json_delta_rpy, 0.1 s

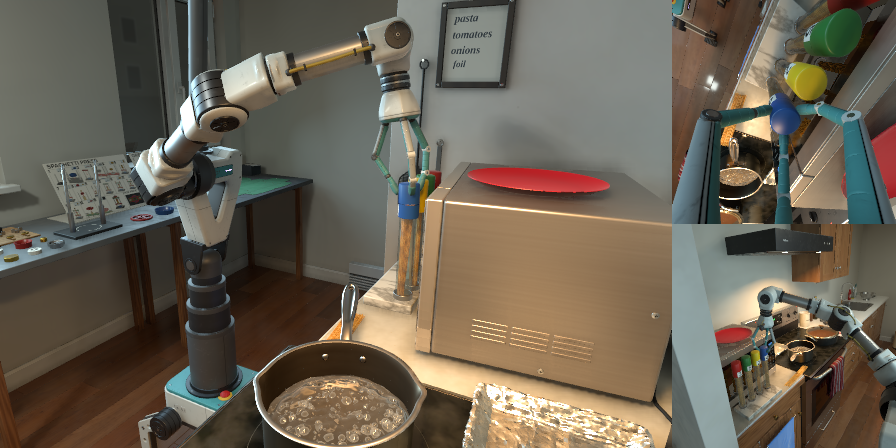R 703 -120 1197, 20 0 -98, 98 -2 20, 38, tips 0 -25 198, 22 13 199, -22 12 199. Base. Camera 949 -994 1384, -41 86 -29, 90 44 2

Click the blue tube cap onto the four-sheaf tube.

{"arm": {"grip": 0.13, "middle": {"middle_x": -0.8, "middle_y": 1.6, "middle_z": 0.1}}}
